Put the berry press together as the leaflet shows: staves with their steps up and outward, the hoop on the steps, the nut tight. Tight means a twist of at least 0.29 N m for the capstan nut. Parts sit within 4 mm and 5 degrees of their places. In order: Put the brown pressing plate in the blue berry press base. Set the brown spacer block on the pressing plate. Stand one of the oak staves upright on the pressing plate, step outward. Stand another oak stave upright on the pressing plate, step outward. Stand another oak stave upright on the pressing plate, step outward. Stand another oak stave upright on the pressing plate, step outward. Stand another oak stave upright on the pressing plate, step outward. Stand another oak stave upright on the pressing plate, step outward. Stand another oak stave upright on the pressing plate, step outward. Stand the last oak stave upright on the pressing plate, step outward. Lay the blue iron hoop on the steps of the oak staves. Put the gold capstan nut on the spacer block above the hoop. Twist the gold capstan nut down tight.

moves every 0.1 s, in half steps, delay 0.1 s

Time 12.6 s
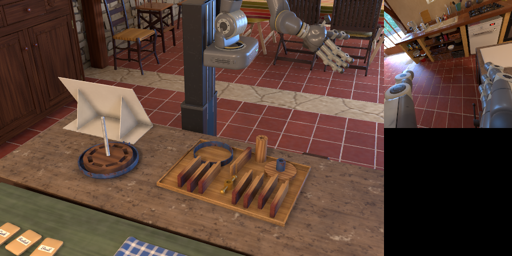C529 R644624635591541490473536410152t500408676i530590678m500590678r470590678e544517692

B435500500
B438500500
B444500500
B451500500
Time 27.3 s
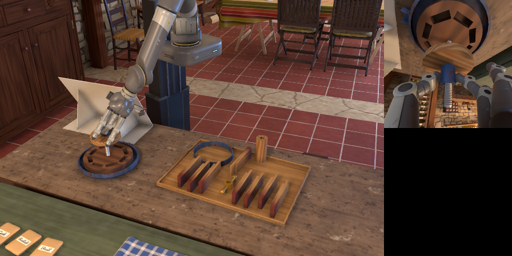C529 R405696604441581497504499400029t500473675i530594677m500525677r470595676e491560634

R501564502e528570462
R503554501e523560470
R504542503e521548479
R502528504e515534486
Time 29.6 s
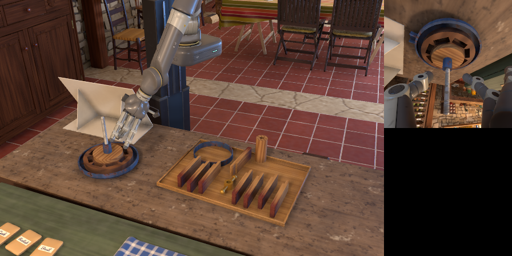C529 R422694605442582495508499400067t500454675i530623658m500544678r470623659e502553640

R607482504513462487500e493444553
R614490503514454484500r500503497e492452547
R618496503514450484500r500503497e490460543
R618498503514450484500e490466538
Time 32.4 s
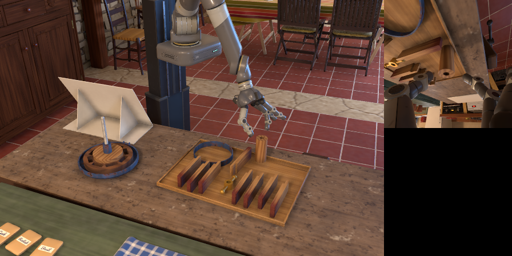C529 R564700608528587460583500556067t500454675i530624657m500544678r470622659e503550643

R504522494t500502500m500496500r500502498
R505530488t500509499i500496504m500486498r500500499
R505532488t500502500i500500501m500497500r500503497
R507532487t500510499i500496504m500487498r500501499e502534477
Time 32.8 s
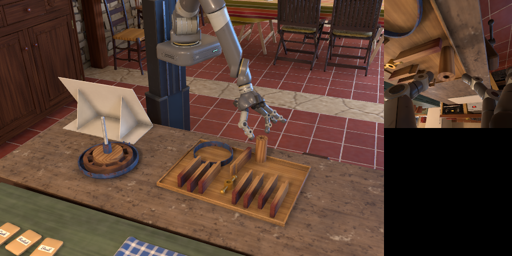C529 R565705606528587460583500556056t500458675i530623658m500537677r470620661e505556638

R507530487t500498501i500502498m500505501r500505496e500534478
R505526488t500498501m500504501e503528483
R504518491e504520489
R502508495i500504496r500504496e502510495
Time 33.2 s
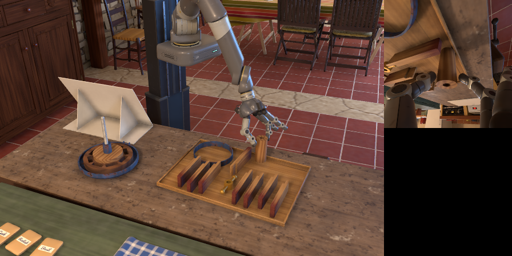C529 R566711603527588460583500556054t500459675i530622660m500537677r470621660e505561635

R500502500e501504497
Re499502498
Rr500504496
R500500500t500504500i500503497m500496500r500504497
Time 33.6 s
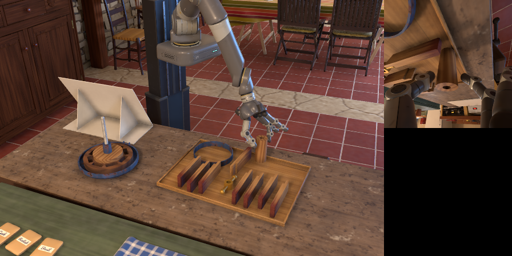C529 R567712603528587460583500556059t500458676i530622659m500540678r470621660e505562634

Rt500512500m500488500
Rt500512500
Rt500512500i500503497m500489500
Rt500503499i500502498m500494498r500499501
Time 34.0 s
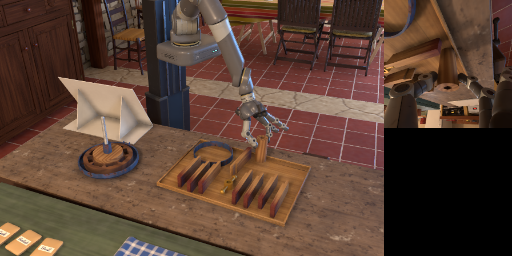C529 R567712603528587460583500556044t500466676i530621660m500532679r470625657e505562634

Rt500511496i500499501m500480493r500494505
Rt500518493i500496504m500468487r500493506
Rt500520493i500493506r500493506
R500496500t500523493i500492506m500467488r500492506
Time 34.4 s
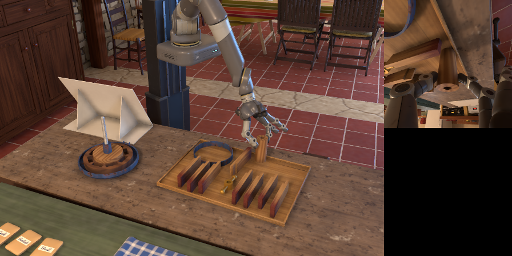C529 R567712603528587460583500556041t500466676i530617664m500530677r470619662e505562634

R500484500i500492506r500492506
R500468500500502500500i500493505r500492506
R499448503500508500500i500494504r500492505
R496430502500514500500i500498501r500492505e513436552
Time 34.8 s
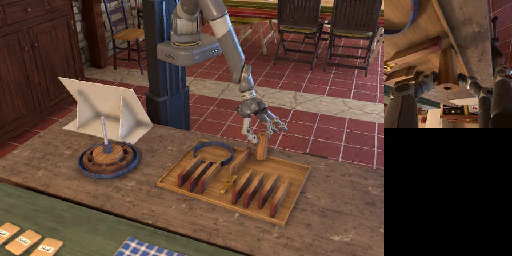C529 R567707603527587460584500555041t500467676i530609669m500531677r470611668e506559637

R484422504501522502500i500499501r500495503e513426565
R465422502501530502500i500498501r500494503e513424574
R443432502500534500500e505432573
R420442502500538500500e494442568
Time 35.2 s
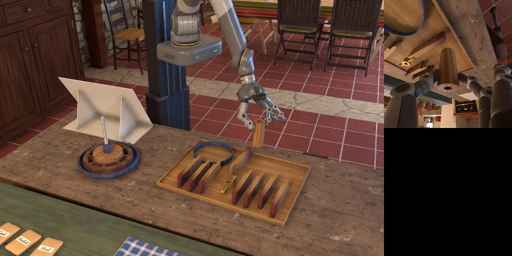C529 R559689603518587455593499535041t500467676i530605672m500531677r470602673e507540654

R403454504501542502500i500498501r500496502e485452559
R394462504501542502500i500497501r500495502
R387468503501540502500
R387468503501540502500i500497502r500496501
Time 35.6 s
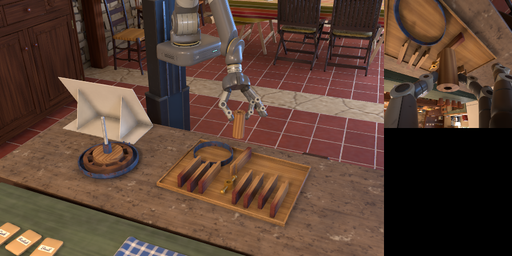C529 R536680603504587452600499506041t500467676i530602673m500531677r470596676e502530666

R387466503501542502500i500495502r500498501
R387466503501542502500
R387468503499540503500i500498501e475478539
R386468501499540503500i500497501e473482536
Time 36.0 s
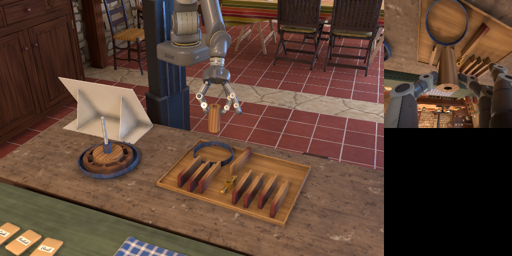C529 R515673604491588453598499479041t500467676i530597675m500531677r470595676e499525674

R386466501501542502500e475484535
R389466502501542502500
R386466501501540502500
R386468501501540502500
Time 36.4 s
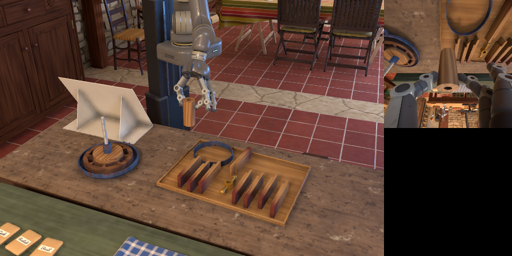C529 R487664604475587459584499447041t500467676i530595676m500531677r470594676e492520684

R386466501501542502500
R388464500501542502500
R388466500501540502500
R386466499501540502500
